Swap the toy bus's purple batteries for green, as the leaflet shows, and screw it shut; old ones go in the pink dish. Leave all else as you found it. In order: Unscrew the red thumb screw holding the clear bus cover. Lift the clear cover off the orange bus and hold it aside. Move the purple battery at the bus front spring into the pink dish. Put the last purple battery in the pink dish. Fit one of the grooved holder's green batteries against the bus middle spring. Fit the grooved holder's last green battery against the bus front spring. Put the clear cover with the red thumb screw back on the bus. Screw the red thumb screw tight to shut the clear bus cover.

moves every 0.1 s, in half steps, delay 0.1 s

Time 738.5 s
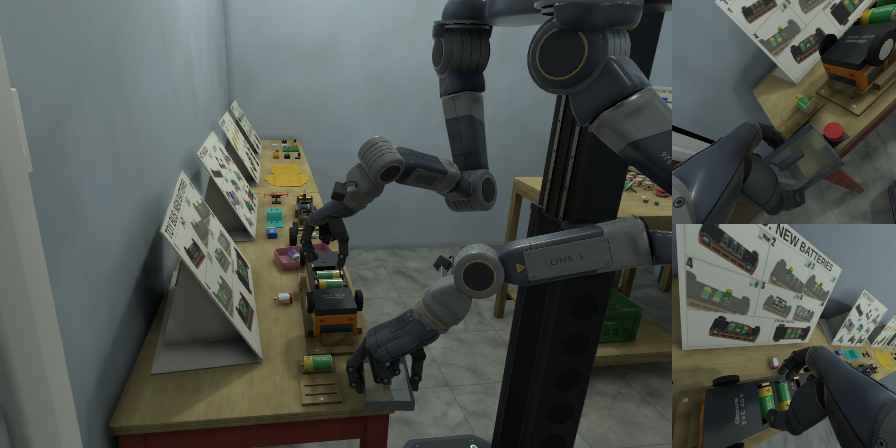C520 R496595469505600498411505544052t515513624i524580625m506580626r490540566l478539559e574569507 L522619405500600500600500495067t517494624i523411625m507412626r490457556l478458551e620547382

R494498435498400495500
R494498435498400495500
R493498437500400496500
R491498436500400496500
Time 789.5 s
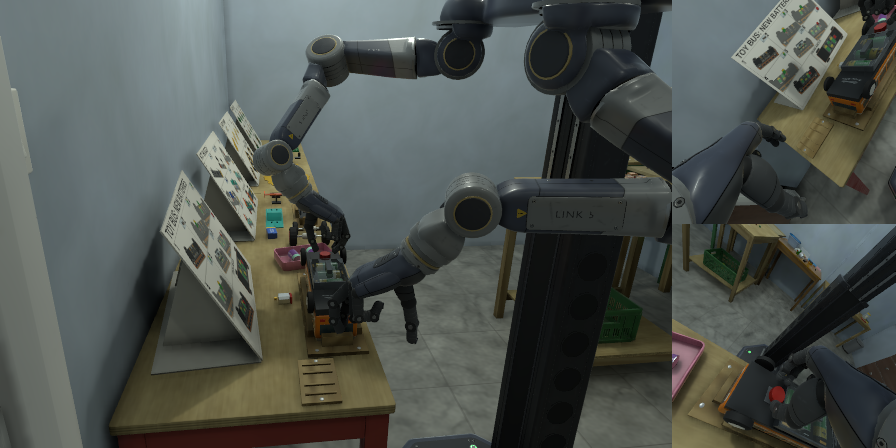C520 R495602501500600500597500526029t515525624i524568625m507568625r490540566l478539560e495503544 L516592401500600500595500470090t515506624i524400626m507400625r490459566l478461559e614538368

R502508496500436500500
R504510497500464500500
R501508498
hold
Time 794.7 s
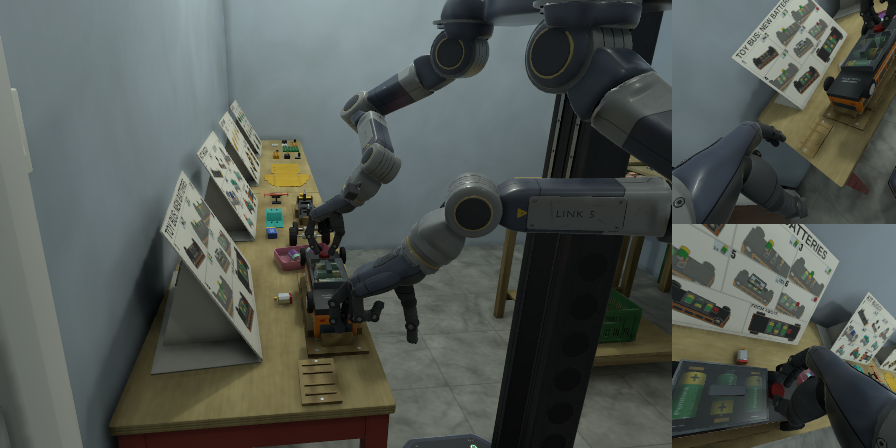C520 R496603501500600501405500532025t515528624i524567625m507568625r490541562l479539557e518534568 L516592401500600500595500470090t515506624i524400626m507400625r490459566l478461559e614538368

R502500501498446499500t500496500i500502500r500500502l500500502
R504504502498460499500t500500499r500500502e490452524
R502506501500474500500t500502500i500499500r500500502l500500502
R501504498500472500500t500501500r500500502
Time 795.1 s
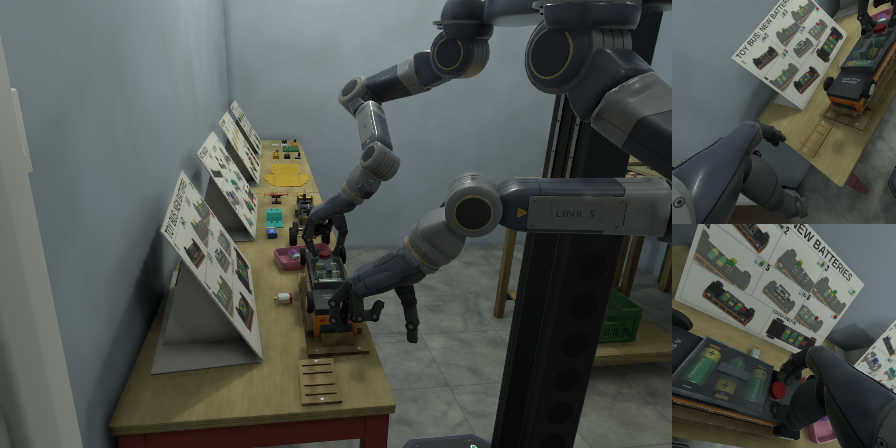C520 R496604501500600501400500503030t515524624i524569625m507569625r490540564l479539559e516524573 L516592401500600500595500470090t515506624i524400626m507400625r490459566l478461559e614538368

R501500498499472502500
R502500501499484502500
R502500501498494499500
hold
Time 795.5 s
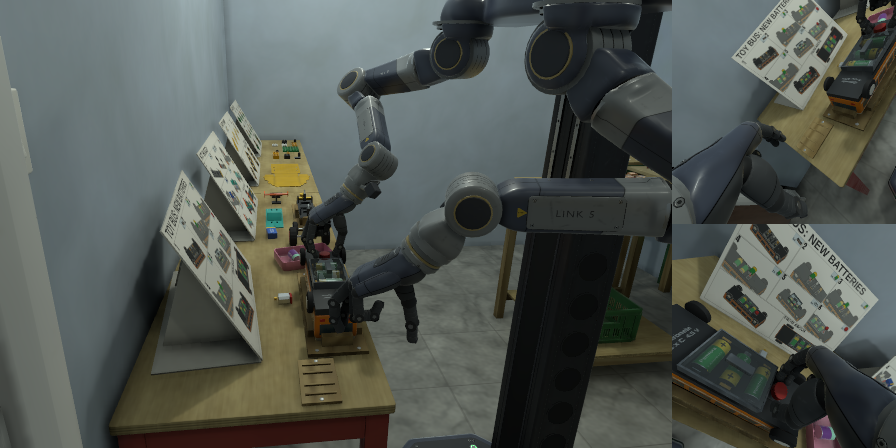C520 R496604500500600500401500489029t515525624i524569625m507569625r490540566l479539559e516520574 L516592401500600500595500470090t515506624i524400626m507400625r490459566l478461559e614538368

R502498501
Rt500504500i500495500m500496500
R502498501500496500500
R500500500500492500500t500504500i500495500m500496500
R502500501500492500500t500504500i500495500m500495500
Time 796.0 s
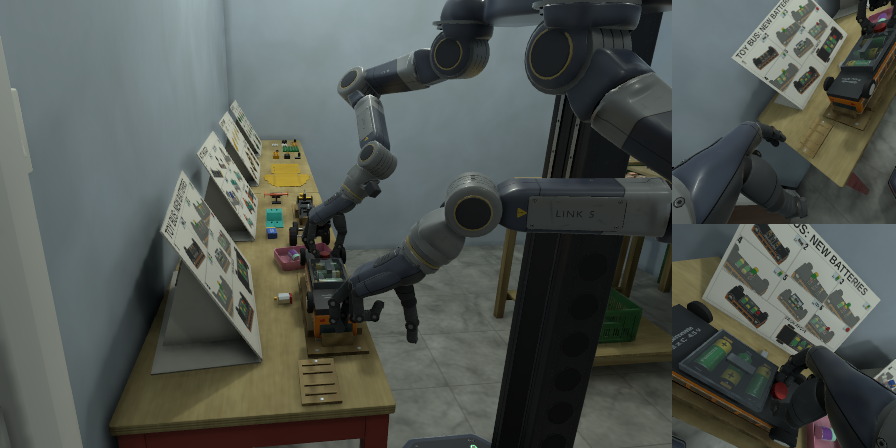C520 R496604500500600500401500488024t515527624i524565625m507566625r490540566l479540559e516519575 L516592401500600500595500470090t515506624i524400626m507400625r490459566l478461559e614538368

R502500501t500504500i500495500
Rt500501500i500498500m500499500
Rt501514495i499493497m499494497r500500499l500500499
Rt503527490i498487495m499489495r500500497l501500497
Rt503532486i497484493m499485493
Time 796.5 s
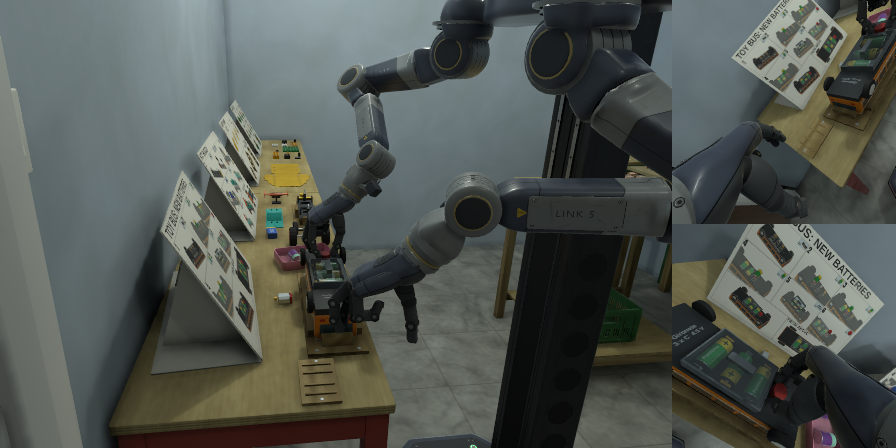C520 R495604500500600500401500484018t515530624i524562626m506564625r490540565l478540559e516518575 L516592401500600500595500470090t515506624i524400626m507400625r490459566l478461559e614538368

Rt503530487r500500497
R502498501500506500500t503530487i497484494m499485493r500500497l500500498
R502498501500520500500t502522492i498488496m500489495l500500498e501520489
R501498503500532500500t502521492r500500497l500500498
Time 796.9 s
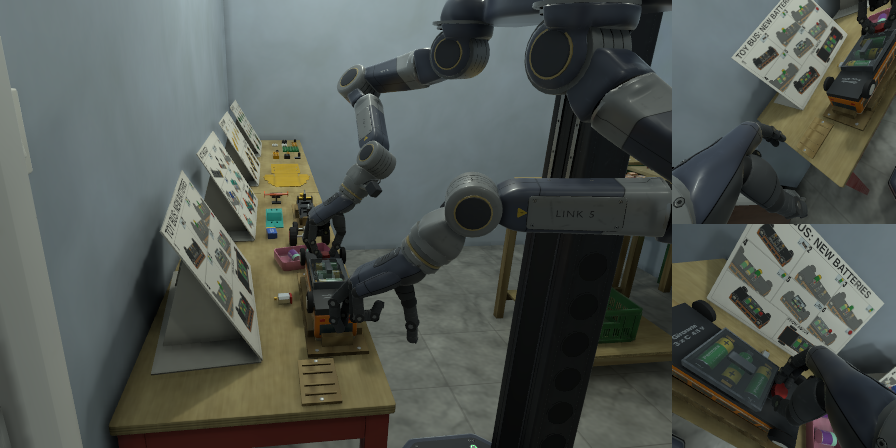C520 R495604500500600500401500488015t515532624i524561625m505563625r490540561l479540556e516520574 L516592401500600500595500470090t515506624i524400626m507400625r490459566l478461559e614538368

R501498503502538501500t504524491i498487496m500487495r500501497l500501498
R501498503502540501500t505527489i498486495m499485494l500501498
R501500503500540500500t506530487i497484494m499484493r500501498l500501498e505544476
R501500503500540500500t507531487m499483492r500501498l500501498
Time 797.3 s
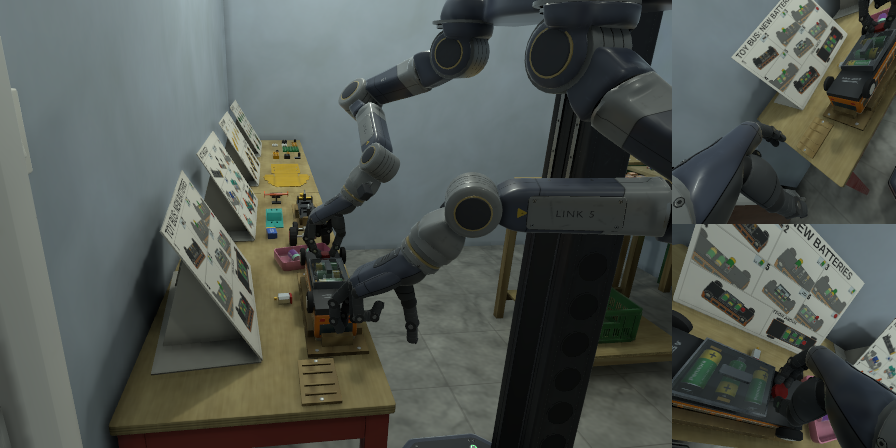C520 R495604500500600500401500512016t512532624i524561625m506564625r490541558l479540553e517528571 L516592401500600500595500470090t515506624i524400626m507400625r490459566l478461559e614538368

R503498504500540500500t508531487
R503500504500534500500t509531487r499501499
R503500504502520501500
Rt511531486r499501499
